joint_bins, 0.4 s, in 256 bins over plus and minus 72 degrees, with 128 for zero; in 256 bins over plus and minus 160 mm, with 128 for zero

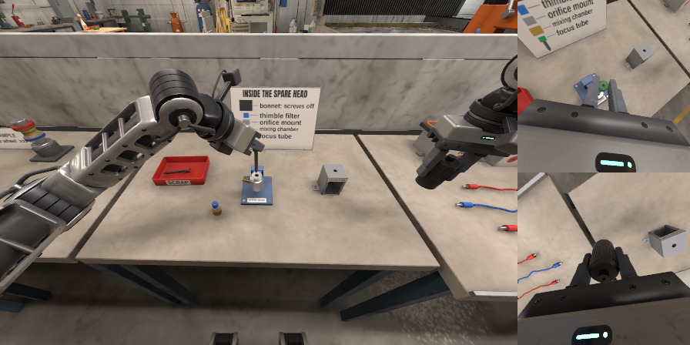R joints 91 78 -80 105 -87 101 -138, 394 -397 182, 0 0 -100, 25 97 0, 41. L joints 60 28 -51 119 -127 82 28, 464 7 208, 50 -50 -71, -71 -71 -1, 17. Torso joints 438. Base. Head 0 45. Camera 122 0 454, 71 0 -71, 0 -100 0

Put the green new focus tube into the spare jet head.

128 128 128 128 128 128 128 72 123 129 125 128 123 123 127 0 128 128 128 128 128 128
